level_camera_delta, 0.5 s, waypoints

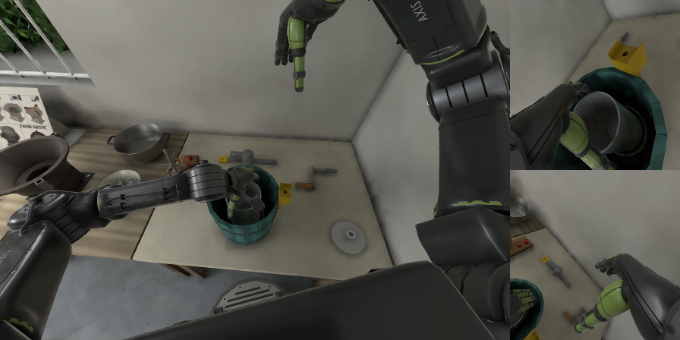R 69 171 389, 0 100 0, -22 0 98, 96, tips 15 -12 123, 21 106 124, 4 106 125, -13 107 122, -28 104 102. L -34 495 283, -2 100 -1, -47 -2 -88, 96, tips 15 26 115, 21 -120 116, 4 -120 117, -12 -120 113, -29 -116 93. Base. Camera 1432, 0 79 62, 100 0 0

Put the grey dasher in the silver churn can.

R500500500500500500500 L499448500499500500500t500500501i500500500m500500500r500501500l500500500
